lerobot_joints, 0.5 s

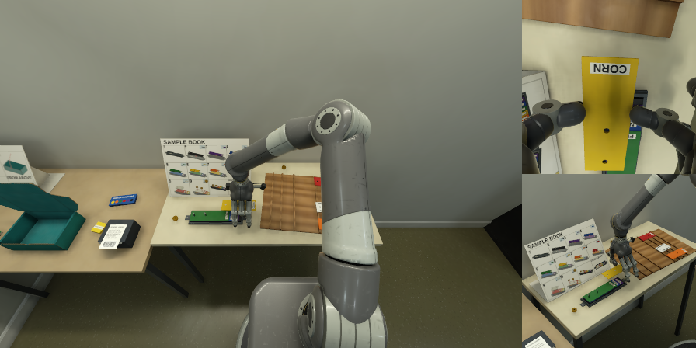R joints 8 56 45 105 139 -53 82, 531 240 73, -2 0 -100, -100 2 2, 46, tips 0 -37 160, 30 95 176, 0 32 161, -30 95 176. Torso joints 885. Base. Camera 18 157 901, 65 0 -76, 1 -100 0
{"j1.pos": 8.0, "j2.pos": 56.2, "j3.pos": 45.1, "j4.pos": 104.8, "j5.pos": 138.8, "j6.pos": -52.7, "j7.pos": 82.3, "grip.pos": 30, "thumb_x.pos": 0.0, "thumb_y.pos": -37.1, "thumb_z.pos": 159.5, "index_x.pos": 30.3, "index_y.pos": 95.4, "index_z.pos": 175.9, "middle_x.pos": 0.0, "middle_y.pos": 32.2, "middle_z.pos": 160.9, "ring_x.pos": -30.3, "ring_y.pos": 94.6, "ring_z.pos": 176.0, "t1.pos": 885.4, "forward.pos": 0.0, "left.pos": 0.0, "turn_left.pos": 0.0}

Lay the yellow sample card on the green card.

{"j1.pos": -6.0, "j2.pos": 59.8, "j3.pos": 44.3, "j4.pos": 96.8, "j5.pos": 140.5, "j6.pos": -55.4, "j7.pos": 90.2, "grip.pos": 21, "thumb_x.pos": 0.0, "thumb_y.pos": -30.9, "thumb_z.pos": 156.9, "index_x.pos": 30.3, "index_y.pos": 95.5, "index_z.pos": 175.8, "middle_x.pos": 0.0, "middle_y.pos": 23.9, "middle_z.pos": 158.2, "ring_x.pos": -30.3, "ring_y.pos": 94.5, "ring_z.pos": 176.0, "t1.pos": 885.0, "forward.pos": 0.1, "left.pos": 0.0, "turn_left.pos": 0.0}
